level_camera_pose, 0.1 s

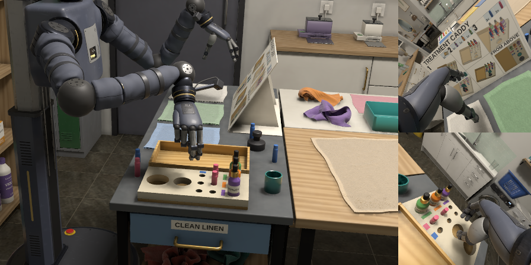R 4 579 1276, 1 100 -9, 21 -9 -97, 32, tips 14 23 125, 24 70 125, 7 70 125, -10 40 66, -21 39 60. L 98 489 1979, 0 100 0, -99 0 11, 96, tips 15 12 123, 21 -106 124, 4 -106 125, -13 -107 122, -28 -104 102. Base. Camera 689, 1 38 93, 100 -4 0
R501645569501600491521491403032t500500500i500500500m500500500r500500500l500500500 L525622745500600500401500511096t500500500i500500500m500500500r500500500l500500500 B500500500

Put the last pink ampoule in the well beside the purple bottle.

R492645573500600492517492402031l500500499
